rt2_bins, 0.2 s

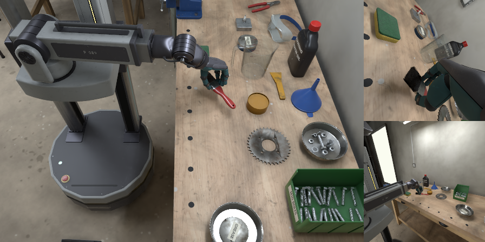R 103 608 77, 23 18 -96, -61 79 0, 33, tips 14 19 122, 21 69 124, 4 65 122, -12 61 120, -28 62 108. Camera 822 485 869, -57 0 -82, 0 100 0

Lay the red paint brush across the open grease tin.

0 132 148 132 133 126 128 206 128 128 128 128 128 128 128 128 128 128 128 128 128 128 128
